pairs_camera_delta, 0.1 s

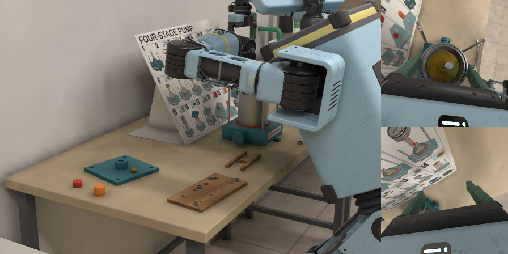R 202 -322 2271, 1 95 30, 77 -20 61, 101. L 217 -115 1971, 27 66 70, 86 15 -48, 104. Base. Camera 638, 0 -95 -30

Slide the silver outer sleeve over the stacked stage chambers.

R: position x=+0 y=+0 z=+0 | L: position x=+0 y=+2 z=-2 rotation rx=-0.3 ry=+0.1 rz=+0.0 grip=-10 | base forward=+0 left=+0 turn_left=+0.0
